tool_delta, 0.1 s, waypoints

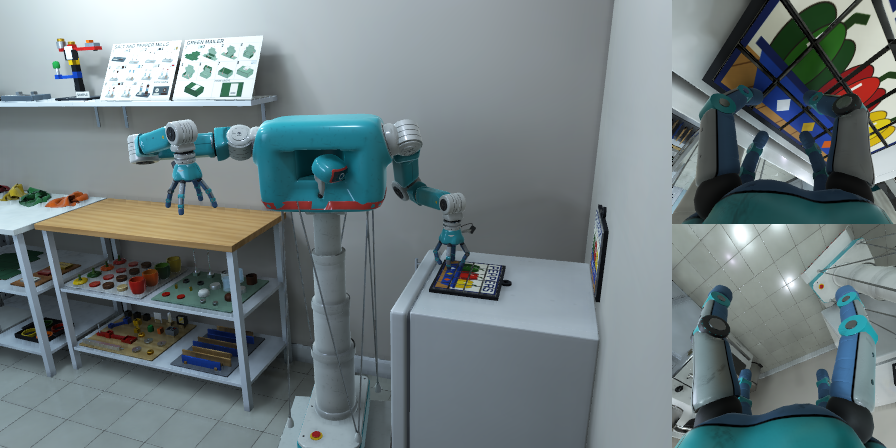R -450 415 1508, 0 100 0, 99 0 -14, 126, tips 0 -73 123, 72 0 123, 0 72 123, -72 0 123. L 371 717 1700, 0 100 -1, 93 0 -36, 59, tips 0 36 123, 38 0 123, 0 -36 123, -36 0 123. Base. Camera 756, -1 31 95, 100 4 0

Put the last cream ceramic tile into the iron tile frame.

R499500500i500500500r500500500 L487504494500500502499i499500500m500500500r500500500 B500500500
